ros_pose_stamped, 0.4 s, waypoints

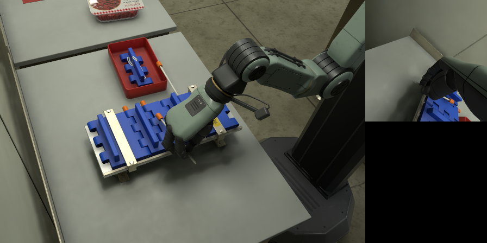R 645 -43 99, 0 -6 -100, 100 -7 0, 0, tips 19 47 148, 31 65 150, 8 68 149, -13 49 71. Camera 968 328 822, -39 -48 -78, -83 55 8
pose: {position: {x: 0.6445, y: -0.0427, z: 0.0991}, orientation: {x: 0.731, y: 0.682, z: -0.020, w: 0.019}}
gripper: {position: 0.0001}
thumb: {thumb_x: 0.0192, thumb_y: 0.0473, thumb_z: 0.1483}
index: {index_x: 0.0308, index_y: 0.0650, index_z: 0.1502}
middle: {middle_x: 0.0078, middle_y: 0.0680, middle_z: 0.1492}
ring: {ring_x: -0.0134, ring_y: 0.0494, ring_z: 0.0711}

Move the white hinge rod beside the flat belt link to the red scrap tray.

pose: {position: {x: 0.6441, y: -0.0468, z: 0.1112}, orientation: {x: 0.731, y: 0.682, z: -0.020, w: 0.019}}
gripper: {position: 0.0000}
thumb: {thumb_x: 0.0212, thumb_y: 0.0597, thumb_z: 0.1440}
index: {index_x: 0.0289, index_y: 0.0585, index_z: 0.1481}
middle: {middle_x: 0.0074, middle_y: 0.0627, middle_z: 0.1469}
ring: {ring_x: -0.0134, ring_y: 0.0504, ring_z: 0.0681}
